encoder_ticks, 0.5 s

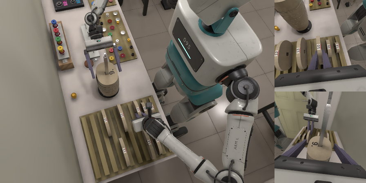R joints 93 65 -121 103 -13 42 -105, 431 -133 163, 6 90 -43, 100 -7 1, 121. L joints 72 56 -100 120 -95 48 146, 347 97 51, -3 -50 -87, -100 7 0, 15. Torso joints 363. Base. Camera 553 338 1057, -23 -33 -92, -92 39 8
3102,2785,668,3216,1895,2521,852,121,2872,2680,912,3414,970,2595,3711,15,363,0,0,2048

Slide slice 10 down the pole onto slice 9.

3205,2848,646,3222,1869,2608,961,118,2946,2709,967,3471,1047,2674,3738,11,365,0,0,2048
